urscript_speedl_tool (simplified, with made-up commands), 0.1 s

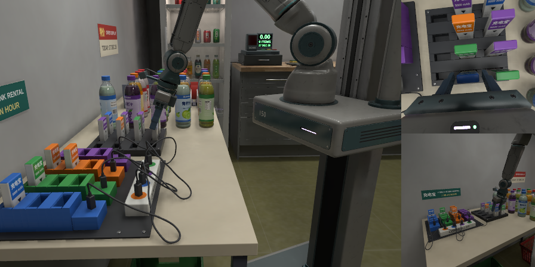R -161 280 1011, -35 94 -1, -3 0 100, 64. Base. Camera 357, 0 30 95, 100 0 0

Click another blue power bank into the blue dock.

speedl(in_tool([0.000, 0.000, 0.000, 0.00, 0.00, 0.00]), a=5)
rq_move(185)
set_base([0.000, 0.000, 0.00])
